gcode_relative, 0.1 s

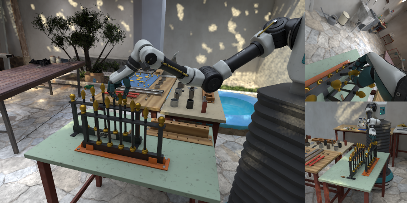R 615 -445 315, -6 -17 -98, 97 -25 -2, 15, tips 15 29 124, 23 58 125, 4 60 125, -10 43 56, -22 42 51. Base. Camera 854 233 585, -48 -80 -38, -87 50 4

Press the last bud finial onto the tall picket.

G91 G1 X-0.5 Y0.2 Z0.2 A0.0 B0.0 C0.0 S0.3
